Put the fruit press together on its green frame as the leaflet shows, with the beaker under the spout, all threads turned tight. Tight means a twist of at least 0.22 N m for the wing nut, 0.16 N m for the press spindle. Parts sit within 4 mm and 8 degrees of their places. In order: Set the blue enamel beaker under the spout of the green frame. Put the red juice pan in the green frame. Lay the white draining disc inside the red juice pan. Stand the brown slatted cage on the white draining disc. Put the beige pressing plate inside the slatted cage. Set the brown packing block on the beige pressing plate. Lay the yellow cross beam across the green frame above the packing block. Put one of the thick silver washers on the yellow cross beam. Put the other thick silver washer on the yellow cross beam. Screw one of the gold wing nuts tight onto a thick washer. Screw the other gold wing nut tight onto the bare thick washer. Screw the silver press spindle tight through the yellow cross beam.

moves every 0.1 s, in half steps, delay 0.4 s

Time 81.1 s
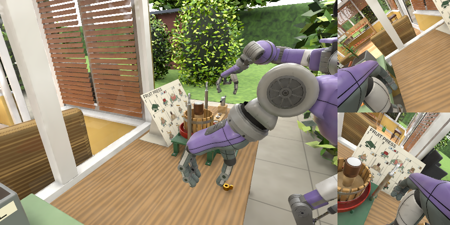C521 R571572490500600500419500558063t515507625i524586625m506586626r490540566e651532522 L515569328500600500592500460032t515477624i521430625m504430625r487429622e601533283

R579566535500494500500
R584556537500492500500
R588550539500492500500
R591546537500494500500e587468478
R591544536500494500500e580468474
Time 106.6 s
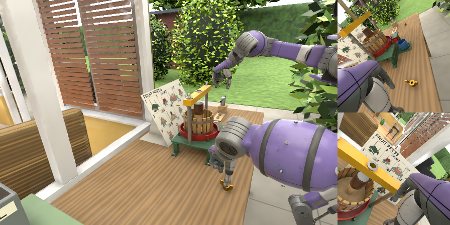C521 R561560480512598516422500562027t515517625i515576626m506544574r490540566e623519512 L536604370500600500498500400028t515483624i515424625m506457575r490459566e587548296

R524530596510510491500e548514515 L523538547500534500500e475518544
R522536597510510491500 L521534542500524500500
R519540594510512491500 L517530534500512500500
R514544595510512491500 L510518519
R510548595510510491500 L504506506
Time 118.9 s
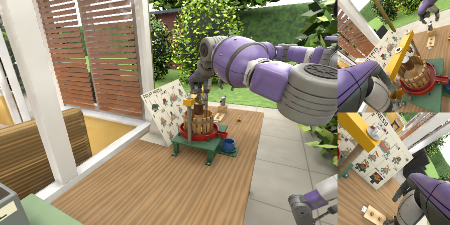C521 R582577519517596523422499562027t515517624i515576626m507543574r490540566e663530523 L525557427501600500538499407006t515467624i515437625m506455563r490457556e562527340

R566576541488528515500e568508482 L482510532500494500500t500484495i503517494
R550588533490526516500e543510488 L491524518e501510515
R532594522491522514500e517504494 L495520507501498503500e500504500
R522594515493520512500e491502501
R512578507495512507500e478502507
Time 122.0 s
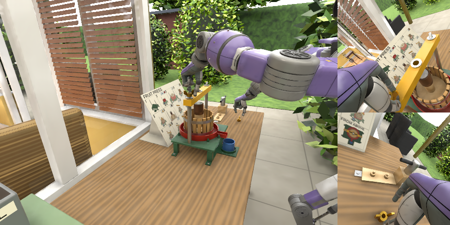C521 R606619535500600500453500588027t515517624i515576626m507543574r490540566e684534520 L521556442500600500554500416008t514468624i515435625m506455563r490457556e562524354

L467500473501488498500i499491499m500500505r500501505
L456500492500488500500m500499504
L456500516499486502500i498496500r500500502
L464502536500486500500e499488549
Re503500499 L487502548500486500500i498496500
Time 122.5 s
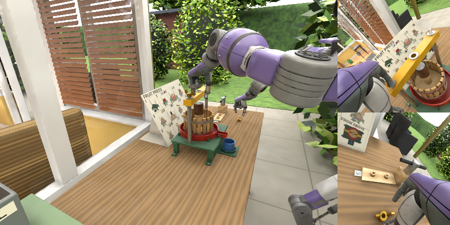C521 R606619535500600500453500588027t515517624i515576626m507543574r490540566e684534520 L526556432500600500563500423032t515484624i516417625m506457570r490460562e562524343

L511502551500488500500i499498500
L532504540500488500500i500500501
L546496525499488502500i501503501e503482510
L549498501500488500500i501506500
L544498480500488500500i502507500
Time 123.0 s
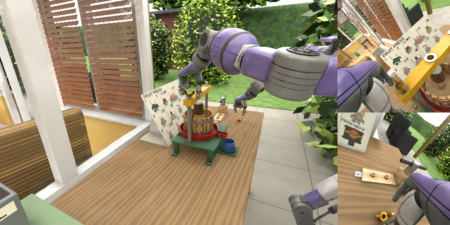C521 R606619535500600500453500588027t515517624i515576626m507543574r490540566e683533520 L517556437500600501572500431037t515486624i514413625m506456574r490460566e562522351

L526500465500488500500i501507500
L506500455500488500500i501507500
L485500460500488500500i500507500
L466500471498488499500i499506500
L456502492498488499500
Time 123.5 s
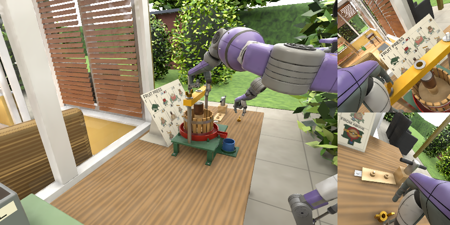C521 R606619535500600500453500588027t515517624i515576626m507543574r490540566e684534520 L528556440500600500580500440037t515487624i514413625m506456574r490460566e562520352

L454502511500486500500
L465502532500486500500i499497500
L485502548500488500500i499495500
L509500552500488500500i500494500e505486557
L528500544500488500500i500495500
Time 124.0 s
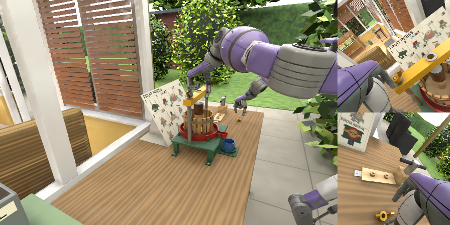C521 R606619535500600500453500588027t515517624i515576626m507543574r490540566e684534520 L523556433500600500586500449031t515486624i516424625m506456574r490460566e562521347

L542500524500488500500i501496500
L549502505500488500500
L542500484500488500500
L529500466500488500500i501504500
L507500458500488500500i500506500
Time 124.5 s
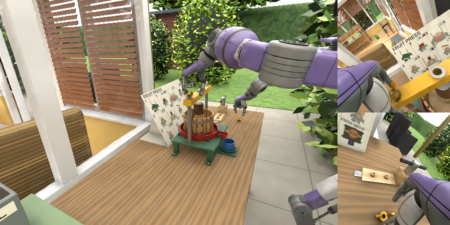C521 R606619535500600500453500588027t515517624i515576626m507543574r490540566e683533520 L522557444500600500592500461035t515486624i514417625m506456574r490460566e563519361

L488500457498488499500
L466502471498488499500i499505500
L454502487500486500500e500498506
L454504509500486500500e500496528
R500500500 L461502531500486500500i498497500e505496551
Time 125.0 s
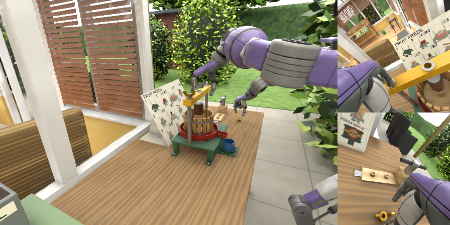C521 R606619535500600500453500588027t515517624i515576626m507543574r490540566e683533520 L530557439500600501595501470036t515486624i516415625m506456574r490460566e562518356

L483500547500488500500i499496500e509496563
L502500552500488500500i499495500e511494562
L525500543500488500500i500496501
L540500530500488500500i501498501
L547500506500488500500
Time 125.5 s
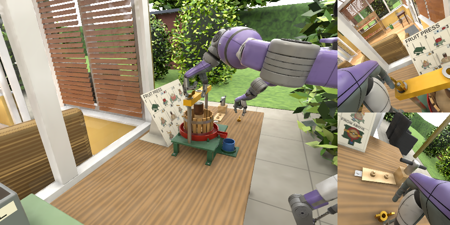C521 R606619535500600500453500588027t515517624i515576626m507543574r490540566e684534520 L520557438500600500598500482032t515486624i515422625m506456574r490460566e563518360

L543500486500488500500i502503500
L529500468500490500500i501505500
L511500457500488500500i501507500
L485502458498486499500
L467502469498488499500i499504499
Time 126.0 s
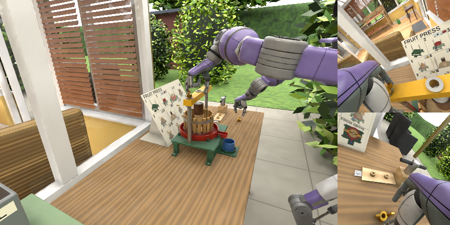C521 R606619535500600500453500588027t515517624i515576626m507543574r490540566e684534520 L527557447500600500600500494037t515486624i514413626m506456574r490460566e565517370

L456502486499488497500
L452502504501486498500i497498499
L460502528500486500500i498495500
L476502547499488502500i499495500e519496564
L500502551499488502500i500495500e523492566
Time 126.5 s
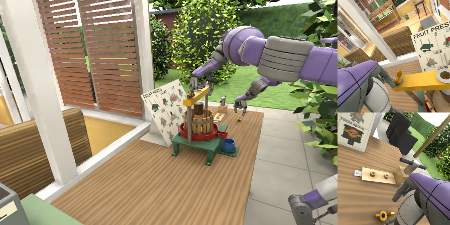C521 R607619535500600500453500588027t515517624i515576626m507543574r490540566e684534520 L528557438500600500600500504032t515487624i517422626m506456574r490460566e564517364

L521500546500488500500
L538500529500488500500
L545498512502488501500i502502501
L538500495500488500500i502504501
L526500482500490500500i501506501
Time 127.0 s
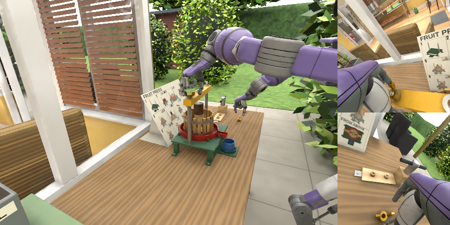C521 R606619535500600500453500588027t515517624i515576626m507543574r490540566e684534520 L520557445500600500599500517034t515486624i513417625m506456574r490460566e567517378

L516500480500494500500i500507500
L507500481i499506500
hold
hold
hold
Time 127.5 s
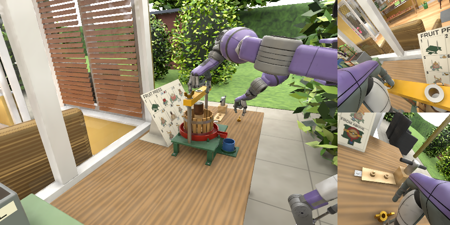C521 R606619535500600500453500588027t515517624i515576626m507543574r490540566e684534520 L529557448500600501596500527036t515487624i516415626m506456574r490460566e568516380

L501482498t500498500i498504499e505478504
L497466497t500493500i498508499e509460503
L483466494t500489500i499511500
L467476490t501490499i501510499m500500499r500500499
L453488489t502475494i503525493m500500497r500500498
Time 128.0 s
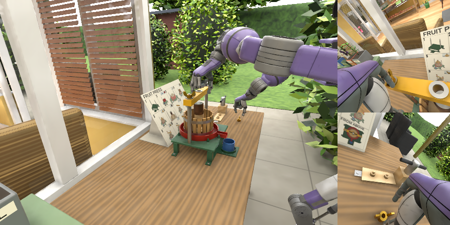C521 R606619535500600500453500588027t515517624i515576626m507543574r490540566e684534520 L530557446500600500596500528034t515486624i516419626m506456574r490460566e568516378

L445498486t500501500i500501500m500500501r500500501
L455514490t500502501i500498501r500500501
L470524493t499509503i499489504m500500502
L486530497i499495501
L496532499i499494501
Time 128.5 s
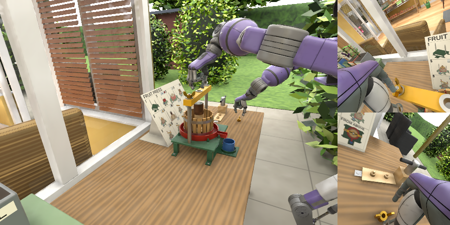C521 R606619535500600500453500588027t515517624i515576626m507543574r490540566e684534520 L524550444500600500596500529009t516471623i516438623m506456573r490460565e569511378

L497526501i499493501
L499508502500504500500
L502500501500522500500i500499500
L503500499500542500500i500501500
L500500500500562500500
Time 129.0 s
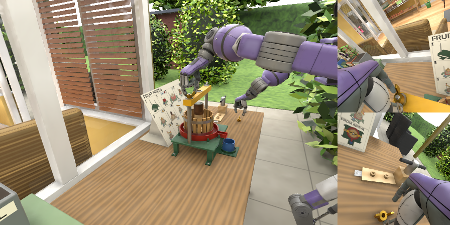C521 R607619535500600500453500588027t515517624i515576626m507543574r490540566e684534520 L517556442500600500596500529015t515475625i515433625m507456574r490460566e568515378

L500500500500578500500
L500500500502586501500
L500500500503584499500t498500500i501503500e488518440
L502500501501584498500t496499500
L501500503500584500500t495499499
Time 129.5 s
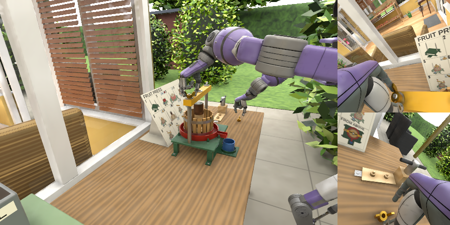C521 R606619535500600500453500588027t515517624i515576626m507543574r490540566e684534520 L517557442500600500600500500017t516475625i515430625m507456574r490460566e565516370

L501500503502574501500t494499499i501504499
L503500503502556501500i502505499
L503498503500534500500t491499499
Lt489498499i502505499
Lt492496499i502506499
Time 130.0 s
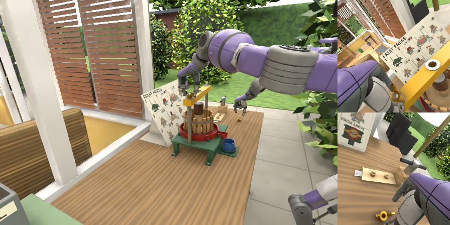C521 R606619535500600500453500588027t515517624i515576626m507543574r490540566e684534520 L516557442501600500571500429017t519475625i514429626m507456574r490460566e562522356

Lt493491498i502511498m500500497r500499498
R500504500 L508498503499502502500t494488497i503513497m500500498r500500497
R502518501 L508498503499488502500t493492498i502510498r500500498
R503534499499498502500 L507496505498474499500t493498500i501504499m500500501r500500501e503484499
R503540499 L505494504498468499500t494503501i501500500m500500502r500500503e504476501
